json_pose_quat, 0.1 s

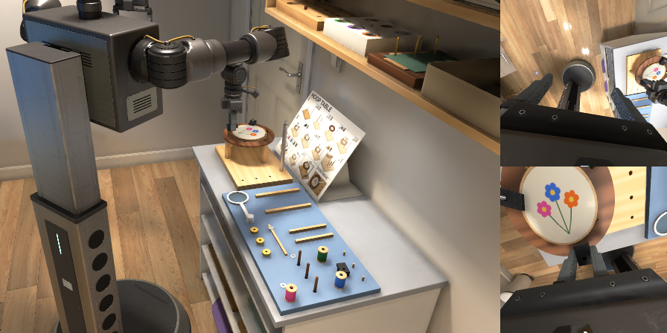R 526 -160 180, 0 0 -100, -68 -74 0, 25. L 420 222 498, 0 0 -100, 42 -91 0, 110. Base. Camera -809 -1058 930, 74 45 -50, 54 -84 5
{"right": {"position": [0.526, -0.160, 0.180], "rotation": [0.002, 0.932, -0.363, -0.001], "gripper": 0.025}, "left": {"position": [0.420, 0.222, 0.498], "rotation": [0.000, 0.976, 0.217, 0.000], "gripper": 0.110}, "base": [0.000, 0.000, 0.000]}

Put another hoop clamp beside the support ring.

{"right": {"position": [0.535, -0.141, 0.182], "rotation": [-0.001, 0.944, -0.330, 0.002], "gripper": 0.000}, "left": {"position": [0.420, 0.222, 0.499]}}
